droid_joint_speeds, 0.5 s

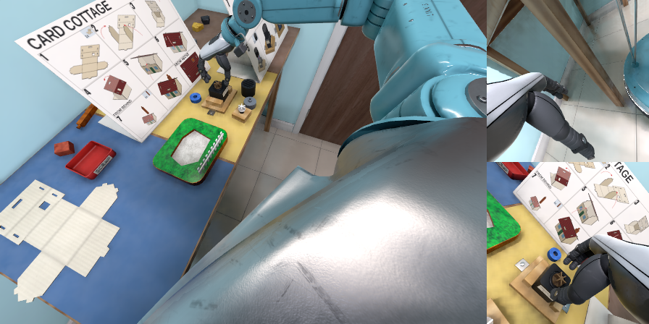R joints 106 66 -101 97 90 -45 1, 581 -325 865, -1 0 -100, 87 50 -1, 50, tips 15 14 124, 21 80 126, 4 80 125. L joints -38 56 -35 95 -96 -25 133, 108 347 508, 0 0 -100, -94 34 0, 96, tips 15 12 123, 21 -106 124, 4 -106 125. Torso joints 202. Base. Camera 161 -44 1235, 34 -32 -89, -69 -72 0

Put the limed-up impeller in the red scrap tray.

[-0.03, 0.00, -0.01, -0.01, -0.02, 0.03, 0.00, 0.55, 0.000, 0.010, 0.000, 0.000, -0.013, 0.000, 0.000, -0.010, 0.000, 0.00, 0.00, 0.00, 0.00, 0.00, 0.00, 0.00, 0.00, 0.000, 0.000, 0.000, 0.000, 0.000, 0.000, 0.000, 0.000, 0.000, 0.000, 0.000, 0.000, 0.000]
